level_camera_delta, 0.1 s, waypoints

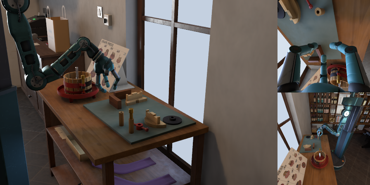R -146 496 1440, 17 97 18, -96 12 27, 40, tips 0 -28 152, 24 14 153, -25 14 153. Base. Camera 678, 0 34 94, 100 0 0

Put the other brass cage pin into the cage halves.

R547506439500510498499t500501500i499499500m500500500 B500500500
